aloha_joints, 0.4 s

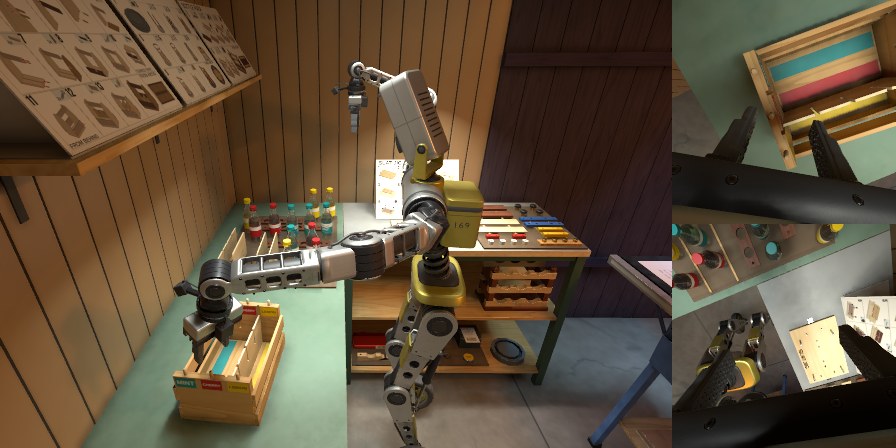R joints 6 139 21 89 -38 111 -165, 301 -355 510, 0 0 -100, 0 -100 0, 110. L joints 112 61 -123 45 -64 77 -50, 520 567 218, 24 -8 -97, -50 -87 -5, 56. Torso joints 469. Base. Camera 163 1120 826, 13 -88 -45, -99 -14 0
[1.957, 1.057, -2.149, 0.788, -1.110, 1.337, -0.878, 0.51, 0.108, 2.418, 0.364, 1.546, -0.666, 1.934, -2.872, 1.00, 0.469, 0.000, 0.000, 0.000]

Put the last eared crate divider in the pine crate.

[1.954, 1.051, -2.147, 0.782, -1.108, 1.337, -0.879, 0.51, 0.111, 2.415, 0.363, 1.545, -0.668, 1.936, -2.874, 1.00, 0.469, 0.000, 0.000, -0.101]
